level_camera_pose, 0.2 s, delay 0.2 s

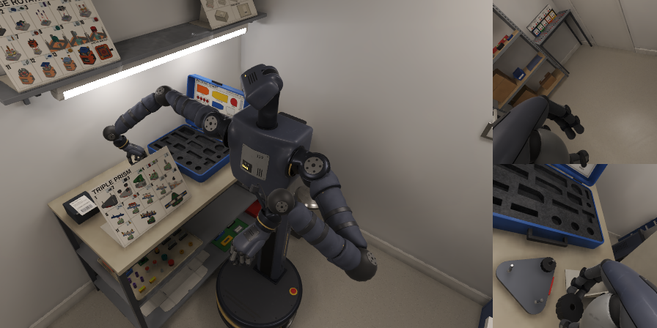R -539 1038 1241, -10 99 -9, 94 13 33, 33, tips 15 22 124, 24 70 125, 7 70 126, -10 43 56, -22 41 51. L 12 807 538, 0 100 0, 85 0 53, 21, tips 15 -29 125, 24 -65 125, 7 -65 125, -10 -41 66, -21 -39 60. Base. Camera 1192, 1 64 77, 100 -2 0
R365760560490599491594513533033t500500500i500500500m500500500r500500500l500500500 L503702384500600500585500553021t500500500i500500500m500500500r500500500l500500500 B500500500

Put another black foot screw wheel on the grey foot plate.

R366772565497600497575504566017t502520495i499490497m500491497 L503702384500600500585500553022l499500499
